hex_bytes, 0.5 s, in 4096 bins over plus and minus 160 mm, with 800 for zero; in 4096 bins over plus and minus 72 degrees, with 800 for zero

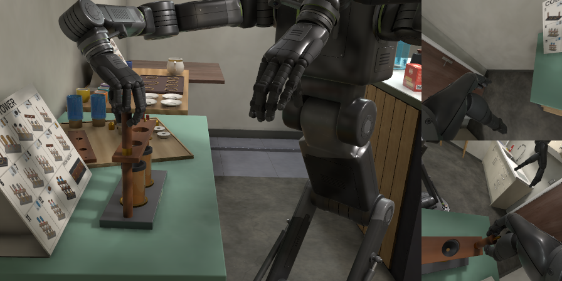R -167 274 951, 0 100 0, 86 0 -51, 19, tips 15 29 124, 23 63 125, 6 63 125, -10 40 66, -21 39 60. L 121 184 752, 0 100 0, 69 0 72, 96, tips 15 12 123, 21 -106 124, 4 -106 125, -13 -107 122, -28 -104 102. Base. Camera 528, 1 31 95, 100 -4 0

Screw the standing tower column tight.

8087F68017FF7FDCADFFF83799773A7E371179B7F77277988027FF7B980D80C7C180C8027FD800800800000800800800800800800800800800800800800800800800800800800
